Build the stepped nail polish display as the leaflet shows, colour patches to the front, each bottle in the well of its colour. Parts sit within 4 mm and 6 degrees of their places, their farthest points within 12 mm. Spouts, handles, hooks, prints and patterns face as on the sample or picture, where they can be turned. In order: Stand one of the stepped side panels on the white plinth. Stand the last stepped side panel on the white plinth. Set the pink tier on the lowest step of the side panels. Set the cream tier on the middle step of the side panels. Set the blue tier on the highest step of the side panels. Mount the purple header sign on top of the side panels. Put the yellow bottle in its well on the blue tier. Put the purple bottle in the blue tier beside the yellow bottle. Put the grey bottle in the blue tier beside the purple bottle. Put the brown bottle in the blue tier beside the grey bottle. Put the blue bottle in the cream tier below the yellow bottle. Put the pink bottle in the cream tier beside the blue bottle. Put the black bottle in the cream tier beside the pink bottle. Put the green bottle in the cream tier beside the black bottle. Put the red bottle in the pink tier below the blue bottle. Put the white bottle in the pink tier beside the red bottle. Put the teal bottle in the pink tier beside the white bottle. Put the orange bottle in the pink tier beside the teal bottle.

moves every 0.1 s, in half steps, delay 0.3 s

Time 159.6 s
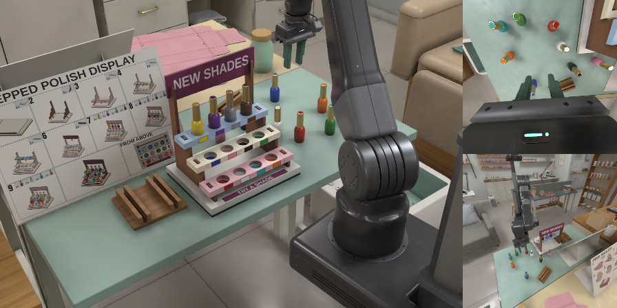C536 R535686615497600504418499442033e544582532

R471550574
R479554554
R487544530
R494530511
R497512500
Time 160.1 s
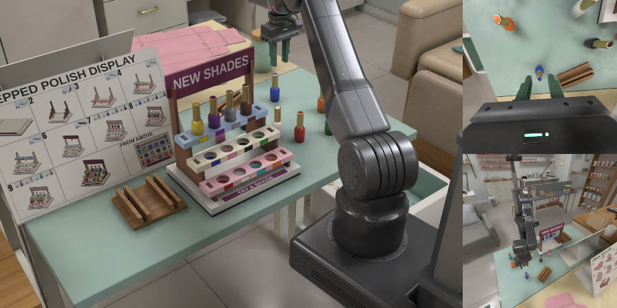C536 R528696638500600499419499442033e537609553

hold
hold
hold
hold
hold
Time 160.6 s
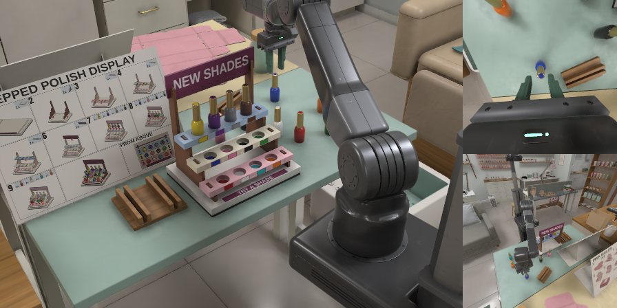C536 R525705644500600499419500442033e535616557

hold
R498496496
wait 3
R501516496
R502532494
R502536494
R501526496
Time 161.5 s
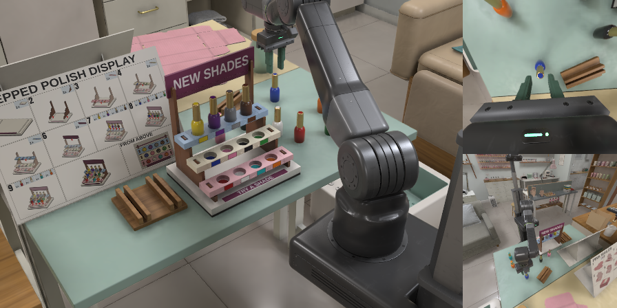C536 R525705644500600499419500442033e535616557

R500514497
hold
hold
hold
R500498497501500498480
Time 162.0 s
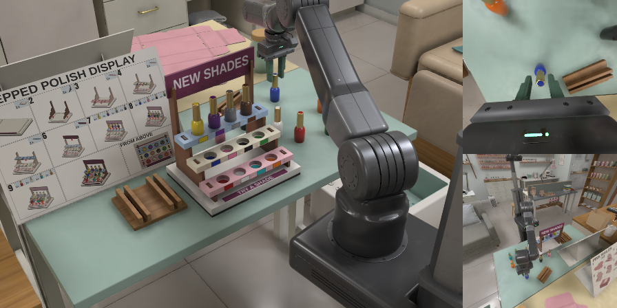C536 R525713644500600499419500442033e535619558

hold
hold
hold
hold
hold
R501486496
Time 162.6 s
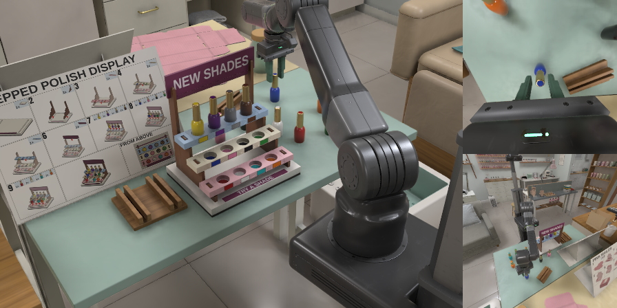C536 R525713644501600500419500442032e534619558

R501468496
R502446491
R503426482
R510414465
R516418447
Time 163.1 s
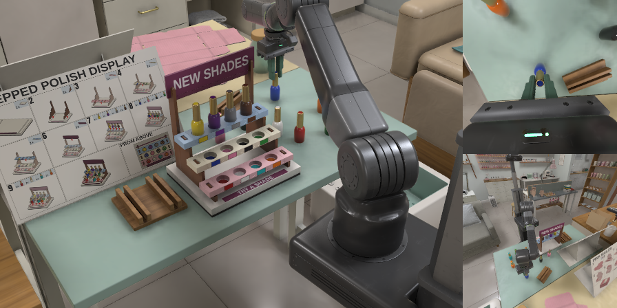C536 R525711644501600500419500442017e535617558

R522430429
R526446414
R529460404
R530474399
R529484396
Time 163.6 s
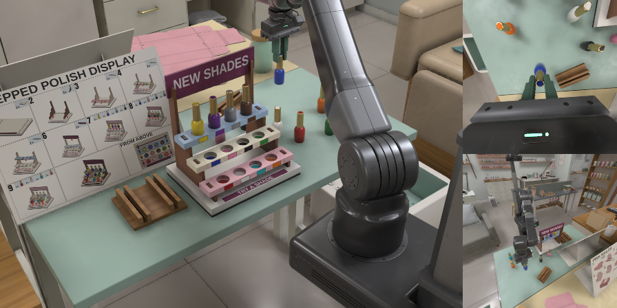C536 R529691633501600500419501442017e538598546

R530490395
R529492394500498500500
R526492394
R517492392
R506494391
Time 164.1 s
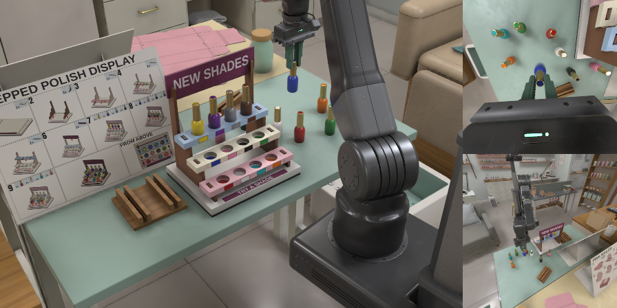C536 R537684606501600500419501442017e544578527

R489494393
R471494397
R456494403
R444494412
R431492422
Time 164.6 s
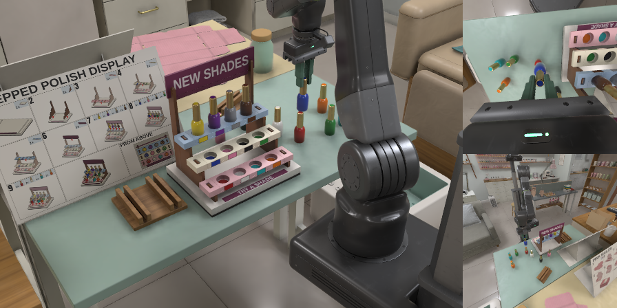C536 R540683578500600501419501441017e548566506

R418494432
R411494439
R406494445
R403494449
R402496450
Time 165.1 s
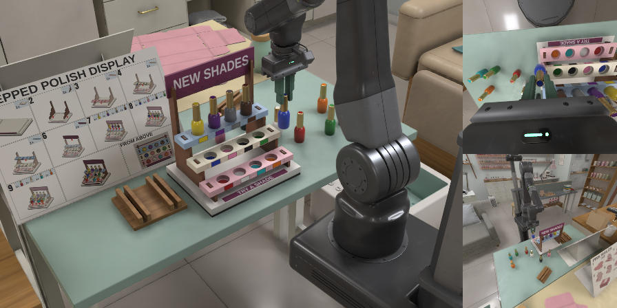C536 R523682555501600501419501441017e546561491

R402496450
R404496451
R410502456
R420510464
R439516474
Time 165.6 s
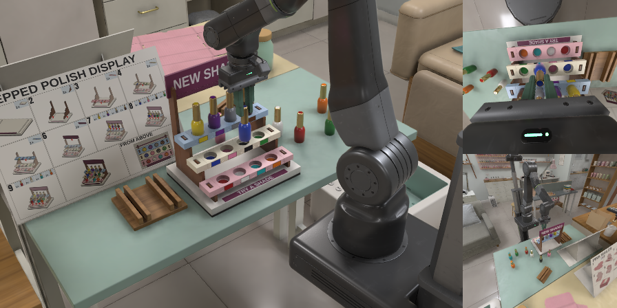C536 R500681543501600501419501441017e539561485

R465518486
R485514496
R496506499
hold
hold
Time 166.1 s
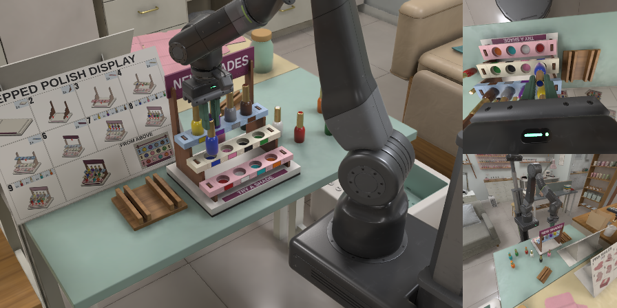C536 R480684533501600500419501441017e529564484

hold
hold
R502498501
R503498502
hold
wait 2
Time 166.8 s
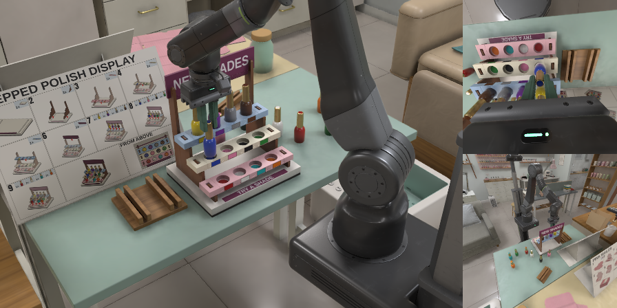C536 R479685533501600500419501441017e528564485

R500506500502502501500
R499512502
R500514500
R503514500499500502500
R503512500
R503510500
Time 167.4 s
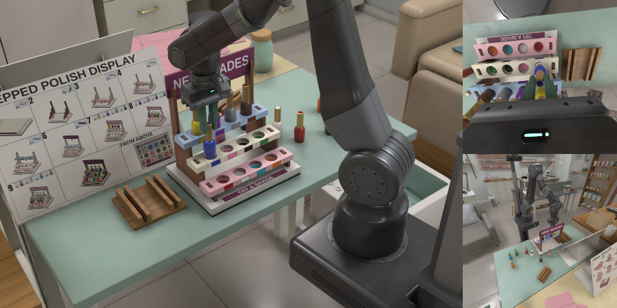C536 R479687533500600501419501442017e527565486

R501504498
R501500498
hold
hold
R503498500500500500516
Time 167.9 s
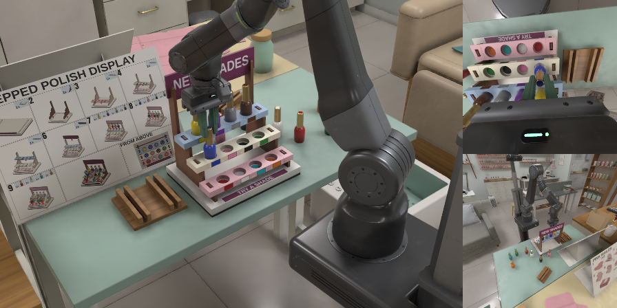C536 R479690533500600500419500442017e526566487

hold
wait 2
R501496498
R501480498
R503458500500494500500
R502430504502476501500
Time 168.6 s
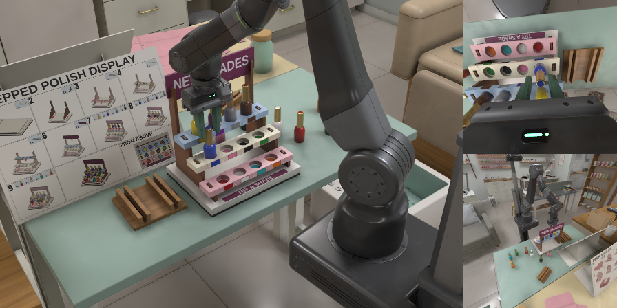C536 R479690533500600500419500442033e526566487

R501412508503454502500
R502410514505436504500
R503418520504426505500
R502424527504424505500
R503428535504424505500
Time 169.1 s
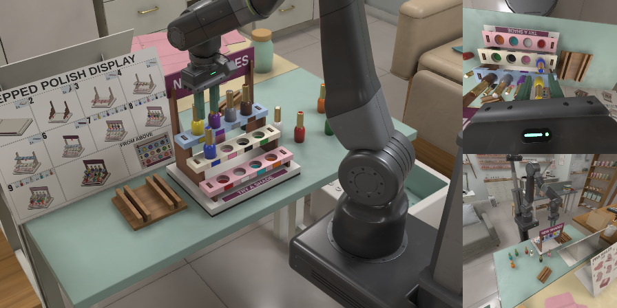C536 R479674535498600502435500424033e534562482

R503434545502422507500
R504442551500422507500
R503450558500422507500
R504456564499422504500
R506464568499422504500
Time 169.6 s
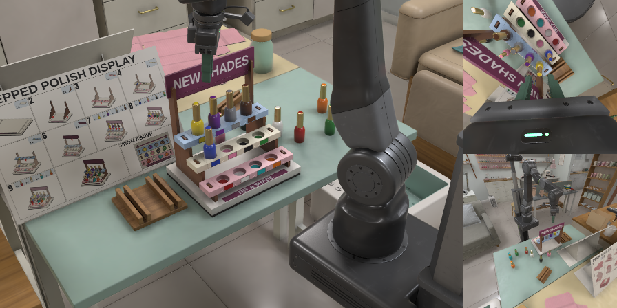C536 R479654544491600500501500400033e542560480

R506474570498422506500
R507486573496422505500
R508500574496420505500
R508516572495420504500
R508530564495422504500
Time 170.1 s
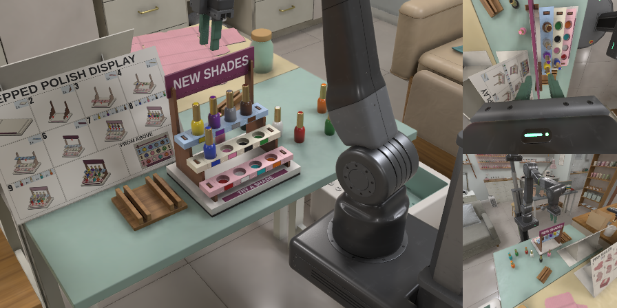C536 R480645560489599492561500421033e537563491

R509552554495424504500
R509570544494428501500
R506588535497446500500
R503602525500468500500
R503608515500486500500
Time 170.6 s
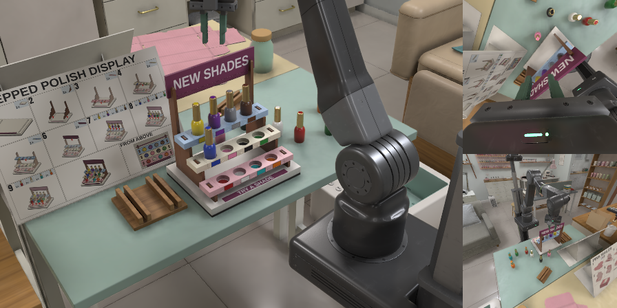C536 R482653580497598479599501489033e527573510

R501608508
R502608504
R501606498
R501598498
R501584498
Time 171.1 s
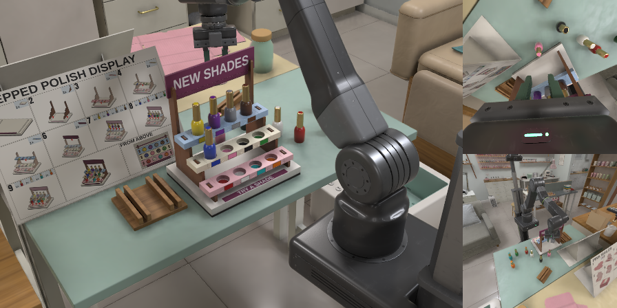C536 R483682586502597477599500510033e520584522

R501558498
R500534497
R500514497
R501504498
hold
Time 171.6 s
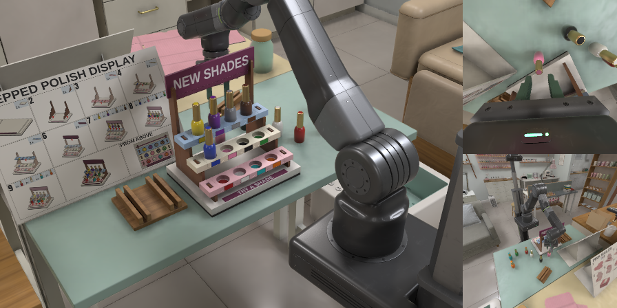C536 R483704586502597478600500510033e514593529

hold
R498516499
R498532499
R500536497
R501526498
R501514498
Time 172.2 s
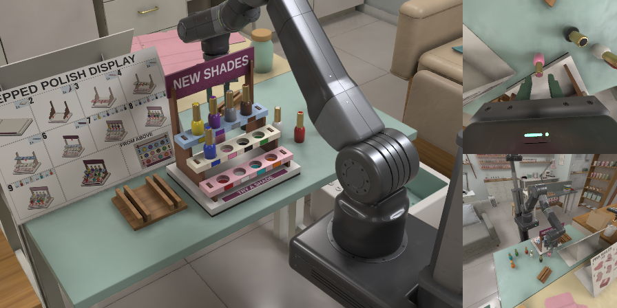C536 R483706586502598478600500510033e513595530

hold
hold
hold
hold
R501498498500500500479
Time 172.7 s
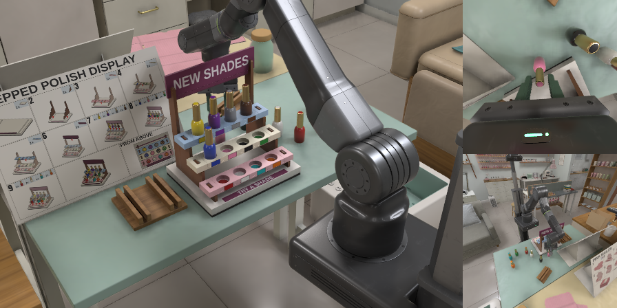C536 R483712586502598478600500510033e512598532

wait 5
R500496497
R500480497
R501456498
R501426498
R501404498
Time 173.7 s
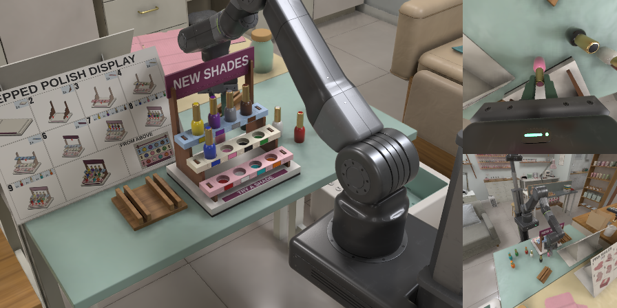C536 R483712586502597478600500510017e512598532

R501392498
R501388498
R501388498
R501388498
R501390496
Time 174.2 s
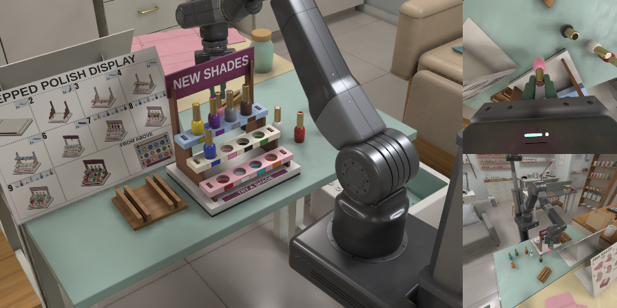C536 R483692586502598478600500510017e517589526

R503390492
R504390488500502500500
R503390482500506500500
R504392475500524500500
R504396468500544500500
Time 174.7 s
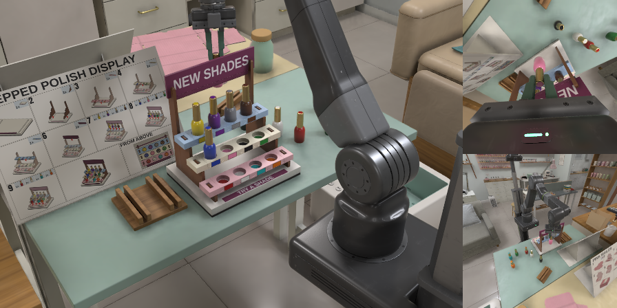C536 R483663585502598478600500510017e522580518

R506404459499562502500
R506416449499572502500
R510432437498574499500
R512450426498574499500
R514480420500576500500
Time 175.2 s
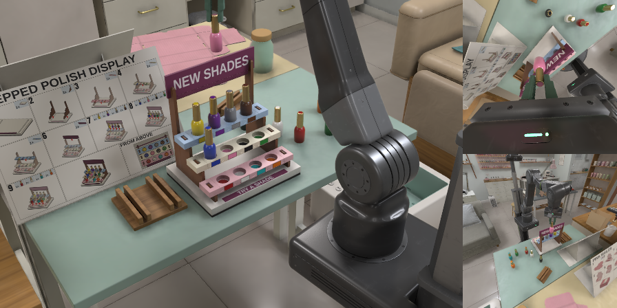C536 R484635578495598479598501479017e530572508

R513510417500576500500
R513538424499576502500
R512558436499576502500
R511572446500576500500
R509578452500576500500
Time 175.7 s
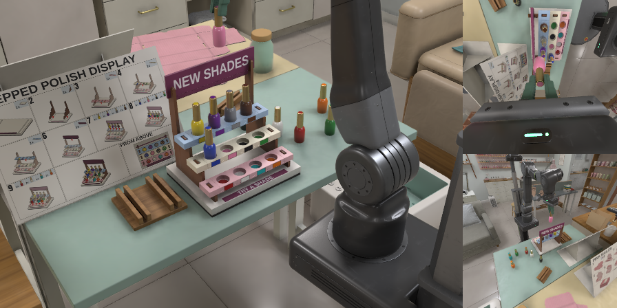C536 R487626559482597487561501421017e544561487

R509580459500578500500
R510584465498578499500
R506588472497576500500
R503590480499576502500
R501592486500578500500
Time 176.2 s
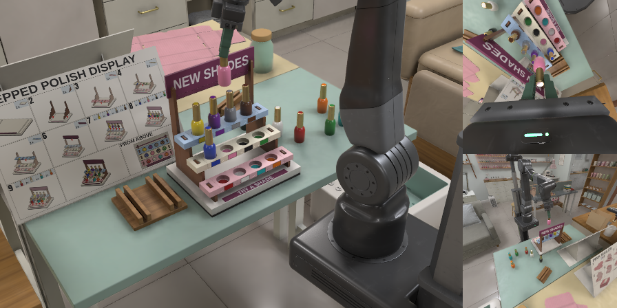C536 R489645545477597502494501400017e555557473

R499594492500574500500
R497590498500556500500
R498580503499538502500
R499556504499520502500
R499534504500508500500
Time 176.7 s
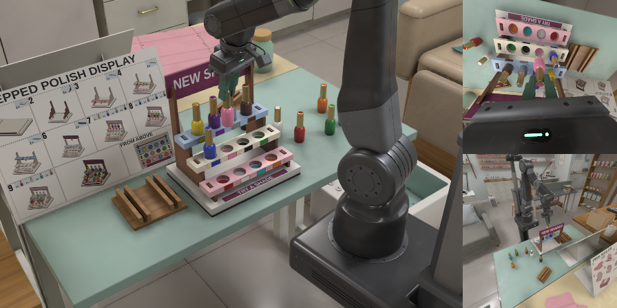C536 R490670540484597516431500428017e549558475

R499514502
hold
hold
hold
R503506500
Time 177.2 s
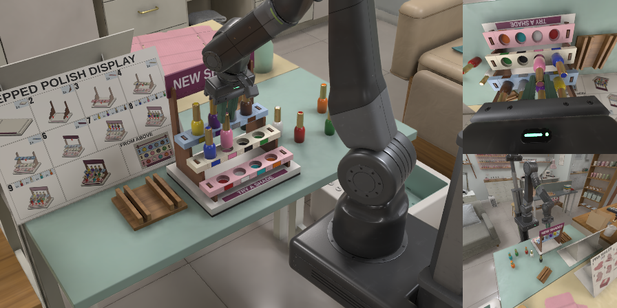C536 R489684541487597519419500442017e539561482

R503516500
R500518500
R500516500
R501514498
R503510500
R503504500
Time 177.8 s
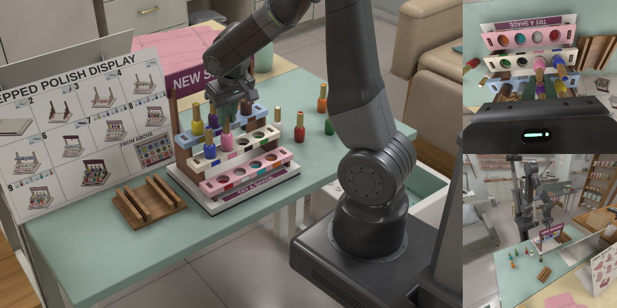C536 R489687541487597519419500442017e537562483

hold
hold
R500498500500500500516
hold
hold
hold
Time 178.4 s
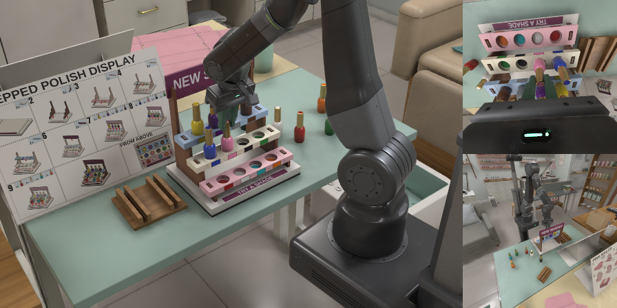C536 R489690541487597519419500442017e535562484

R501496498
R501480498
R503458502
R506430515498498499500
R508410532
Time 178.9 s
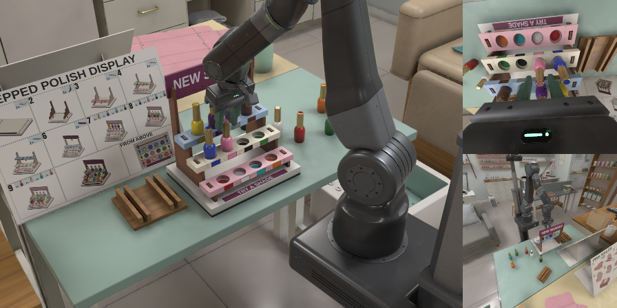C536 R489689541487597518419500442033e535562484

R511406549497496498500
R513408558495496496500
R513414568494496495500
R516420575494494495500
R517434583495494496500
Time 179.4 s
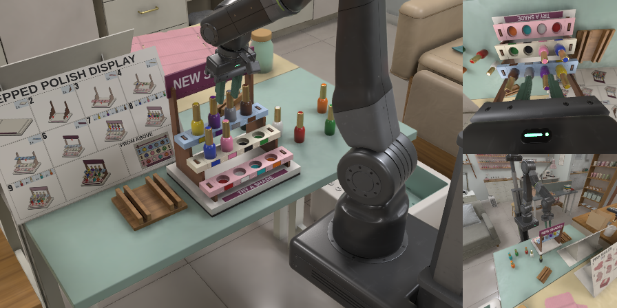C536 R490670547487598517420500440033e545559479

R519450587496496495500
R518480592496496495500
R519508593495494496500
R519538590495494496500
R518558585496496495500
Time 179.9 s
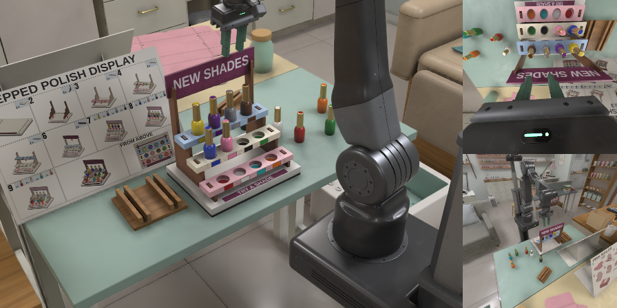C536 R494651568491599511423500437033e544561487

R514576574496496495500
R513588563496494495500
R511596551496494495500
R511600539496496495500
R508604529496496495500
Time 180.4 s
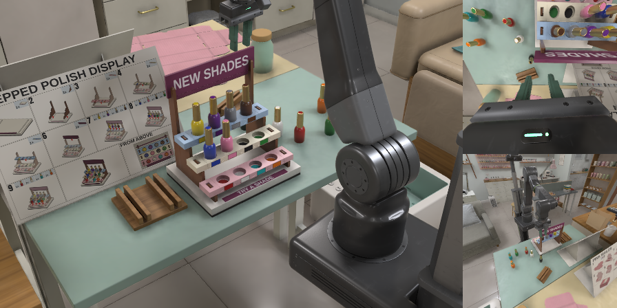C536 R499662592494600506426500433033e535570509

R505606519497494498500
R503598510498496499500
R502584504500498497500
R502560501
R500536500500500500500
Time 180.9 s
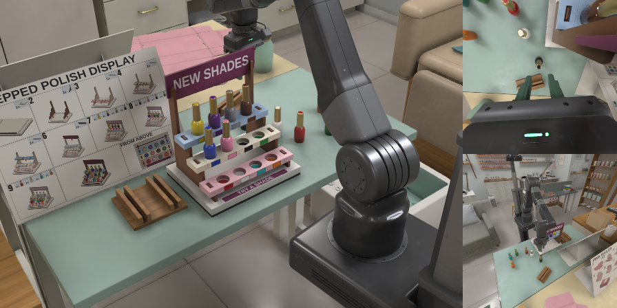C536 R501690603499600501429500429033e527584527

R501514498
hold
hold
hold
hold
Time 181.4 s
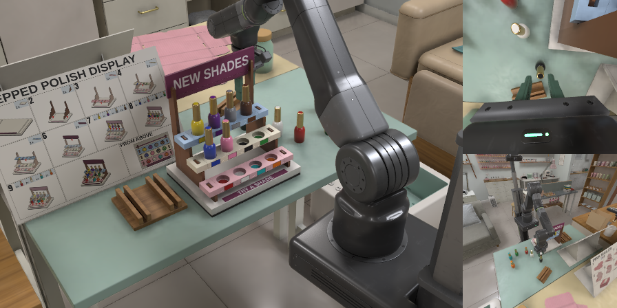C536 R501705604500600500430500429033e524590533

hold
R498498496
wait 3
R501518498
R501534498
R501536498
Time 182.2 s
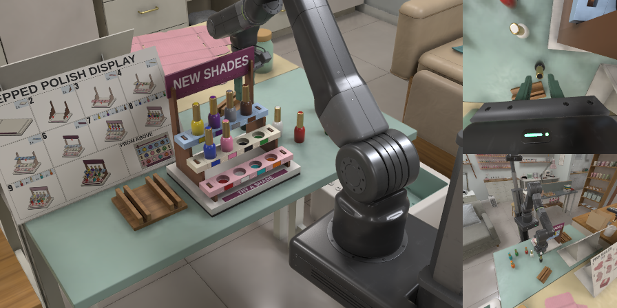C536 R501705604500600500430500429033e524590532

R501526498
R501516498
hold
hold
hold
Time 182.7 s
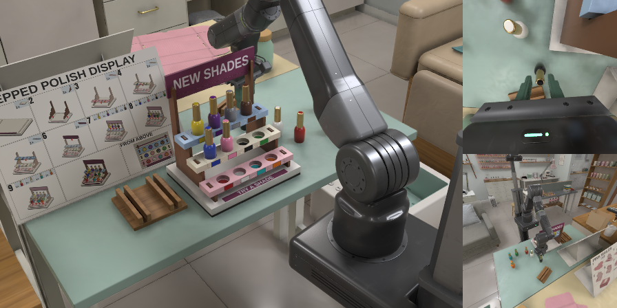C536 R501712604500600500430500429033e522594535

R500498497500500500480
hold
hold
hold
hold
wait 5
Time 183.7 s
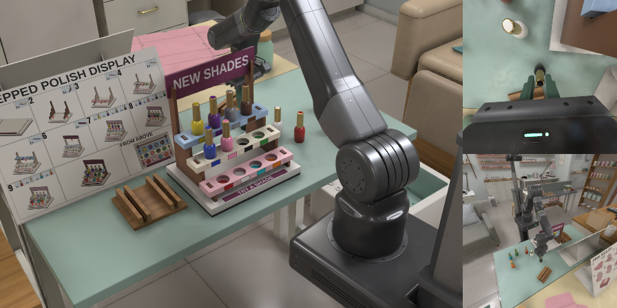C536 R501713604500600500430500429022e522594536

R501488498
R501470498
R501444498
R502420497
R505402494500502500500
R507396490500506500500
R513396483500506500500
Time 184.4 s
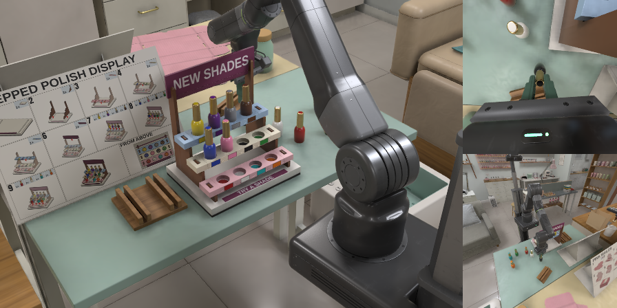C536 R501707604500600500430500429017e523591533

R522400474500506500500
R534414466
R544432456500504500500
R553456445500506500500
R561478433498506499500
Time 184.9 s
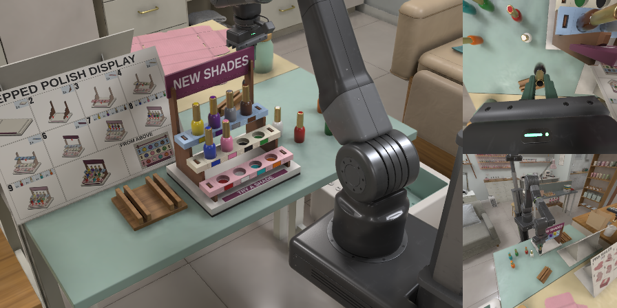C536 R504680601500600500427500432017e531579522

R560494425498506499500
R552504416500506500500
R529508409500504500500
R503508404500504500500
R472508408500506500500
